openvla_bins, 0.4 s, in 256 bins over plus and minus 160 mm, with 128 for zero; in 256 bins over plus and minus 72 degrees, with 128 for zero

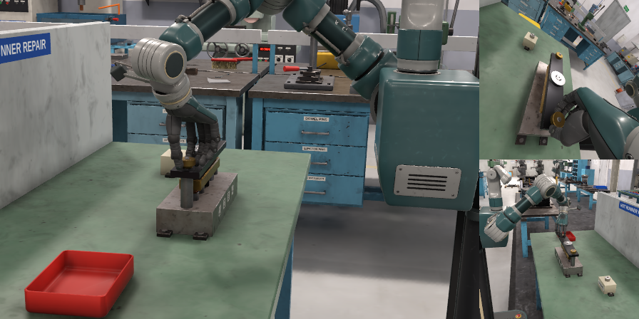R -101 1 1263, -2 97 24, 49 -20 85, 23, tips 16 27 124, 21 65 125, 4 66 125, -12 60 122, -28 62 110. Base. Camera 450, 2 -97 -24

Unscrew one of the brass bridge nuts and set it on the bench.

129 129 127 129 46 107 20 128 134 126 128 126 127 128 127 128 128 128 128 128 128 128 128 128 128
